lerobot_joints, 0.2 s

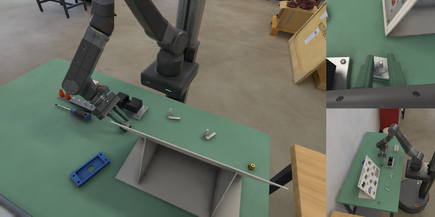R joints 15 54 85 49 73 40, 496 8 49, -9 78 -62, 99 11 -1, 20. Torso joints 506. Base. Camera 852 330 612, -64 -28 -71, -46 88 7
{"j1.pos": 14.9, "j2.pos": 54.4, "j3.pos": 84.6, "j4.pos": 49.3, "j5.pos": 73.4, "j6.pos": 40.2, "grip.pos": 18, "t1.pos": 505.8, "forward.pos": 0.0, "left.pos": 0.0, "turn_left.pos": 0.0}

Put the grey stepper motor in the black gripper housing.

{"j1.pos": 14.9, "j2.pos": 54.6, "j3.pos": 84.5, "j4.pos": 49.3, "j5.pos": 73.3, "j6.pos": 40.1, "grip.pos": 18, "t1.pos": 505.8, "forward.pos": 0.0, "left.pos": 0.0, "turn_left.pos": 0.0}
